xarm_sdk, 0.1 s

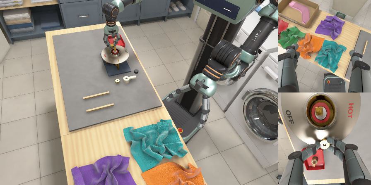R 385 -459 112, 0 0 -100, 90 -43 0, 14, tips 0 -18 145, 12 13 146, -12 13 146. L 603 238 349, 58 0 -82, 0 -100 0, 126, tips 0 75 145, 12 -74 147, -12 -74 147. Base. Camera 1025 380 933, -47 -41 -78, -72 69 7
right.set_servo_cartesian([384.8, -459.0, 112.1, 180.0, 0.0, 64.7])
right.set_gripper_position(95)
right.move_thumb(0.0, -18.3, 144.6)
right.move_index(11.5, 12.9, 146.1)
right.move_middle(-11.5, 12.8, 146.4)
left.set_servo_cartesian([603.2, 238.1, 348.9, -179.9, -35.4, -0.1])
left.set_gripper_position(850)
left.move_thumb(0.0, 75.1, 145.4)
left.move_index(11.5, -74.1, 146.5)
left.move_middle(-11.5, -74.1, 146.5)
base.move(0.0, 0.0, 0.0)

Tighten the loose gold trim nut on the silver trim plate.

right.set_servo_cartesian([384.1, -458.7, 112.7, 180.1, 0.0, 53.8])
right.set_gripper_position(2)
right.move_thumb(0.0, 1.2, 136.1)
right.move_index(11.5, -4.2, 138.6)
right.move_middle(-11.5, -4.2, 138.9)
left.set_servo_cartesian([602.9, 238.3, 349.0, -179.8, -35.4, -0.1])
base.move(0.0, 0.1, 0.0)
